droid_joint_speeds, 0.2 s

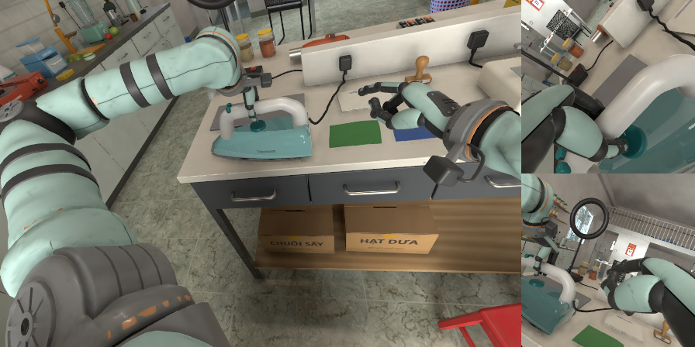R joints 106 28 -75 96 -147 22 -103, 483 242 174, -9 70 -70, 55 62 56, 0, tips 28 65 79, 24 93 102, 4 34 54. L joints -45 95 65 116 93 -90 99, 441 523 114, 0 1 -100, -69 -72 -1, 13, tips 13 -24 105, 18 -50 106, 4 -48 105. Torso joints 125. Camera 198 72 429, 29 64 -71, 76 -61 -23

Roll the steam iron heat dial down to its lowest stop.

[0.00, 0.00, 0.00, 0.01, 0.00, 0.00, 0.00, 1.00, 0.000, 0.000, 0.000, 0.000, 0.000, 0.000, 0.000, 0.000, 0.000, 0.00, 0.00, 0.00, 0.00, 0.00, -0.01, 0.00, 0.88, 0.000, 0.000, 0.000, 0.000, 0.000, 0.000, 0.000, 0.015, 0.000, 0.000]
